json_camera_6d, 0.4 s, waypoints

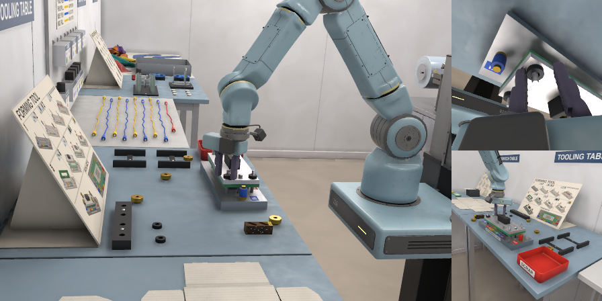R 14 56 1284, -7 96 27, -85 -20 48, 32. Base. Camera 480, 7 -96 -27
{"arm": {"position": [0.014, 0.056, 1.284], "rotation": [-0.517, 0.199, -0.833, -0.853, -0.199, 0.482], "gripper": 0.032}, "base": [0.000, 0.000, 0.000]}

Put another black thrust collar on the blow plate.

{"arm": {"position": [0.015, 0.043, 1.278], "rotation": [-0.517, 0.199, -0.832, -0.853, -0.198, 0.483], "gripper": 0.032}, "base": [0.000, 0.000, 0.000]}
